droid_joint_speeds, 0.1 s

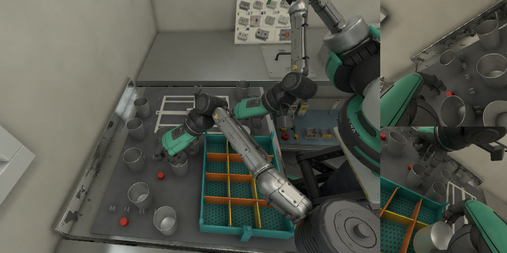R joints 147 20 -117 123 86 -76 113, 437 -19 134, 1 -3 -100, 96 -26 1, 44, tips 16 15 125, 24 74 126, 6 73 126, -10 43 56, -22 42 51. L joints 107 24 -91 85 58 -83 78, 638 57 107, 0 0 -100, -96 -26 0, 74, tips 15 -2 125, 23 -91 125, 6 -92 125, -10 -40 66, -22 -40 59. Torso joints 177. Base. Camera 533 398 624, 11 -66 -74, -99 -9 -7

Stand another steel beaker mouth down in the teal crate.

[-0.25, -0.15, -0.18, 0.04, -0.34, 0.10, 0.31, 0.69, 0.000, 0.000, 0.000, 0.000, 0.000, 0.000, 0.000, 0.000, 0.000, 0.000, 0.000, 0.000, 0.000, 0.000, 0.000, -0.13, 0.02, -0.05, 0.02, -0.12, 0.09, 0.07, 0.22, 0.000, 0.000, 0.000, 0.000, 0.000, 0.000, 0.000, 0.000, 0.000, 0.000, 0.000, 0.000, 0.000, 0.000, 0.000, 0.000, 0.000, 0.000, 0.00]
